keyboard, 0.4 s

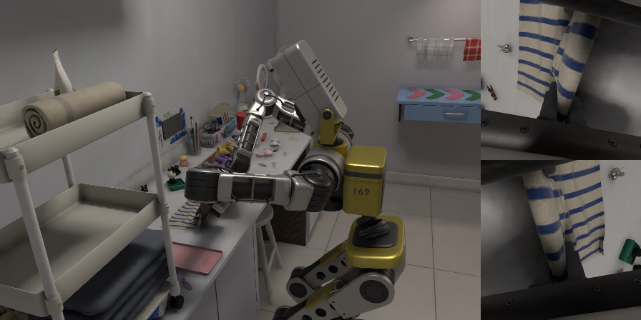R -140 710 1345, -52 82 24, -76 -57 31, 16. L -180 710 1247, -51 83 24, 76 56 -32, 11. Base. Camera 1492, -2 37 93, 100 6 0

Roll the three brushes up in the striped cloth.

R> a1 r4 w2 i3 j5 z15 L> a1 r4 w1 i2 j6 z17
